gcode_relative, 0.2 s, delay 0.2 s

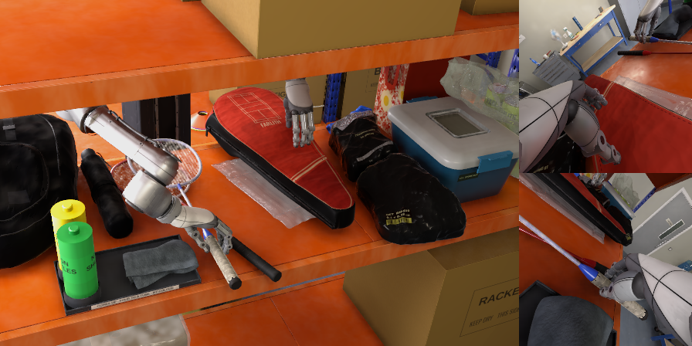R 702 -478 40, 17 7 -98, 39 91 13, 19, tips 20 60 131, 25 94 136, 6 96 136, -12 96 132. L 568 -30 139, 0 0 -100, -88 47 0, 91, tips 10 2 134, 25 -104 136, 7 -104 136, -11 -105 131. Base. Camera 1612 -1269 1064, -57 61 -55, 70 71 5

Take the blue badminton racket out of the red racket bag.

T1 G91 G1 X0.4 Y0.6 Z-5.8 A0.6 B-0.2 C0.0 S4.3
T2 G91 G1 X0.0 Y0.0 Z0.0 A0.0 B0.0 C0.0 S92.3
